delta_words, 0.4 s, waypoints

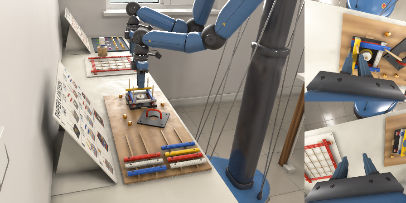R -88 443 1393, 0 100 0, 26 0 -97, 45. L -39 525 1170, 0 100 0, 26 0 -97, 20. Base. Camera 611, 1 47 88, 100 -3 0

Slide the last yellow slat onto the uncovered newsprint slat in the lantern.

R right 0 L right 22 up 51 near 56 tipaway 0 B500500500
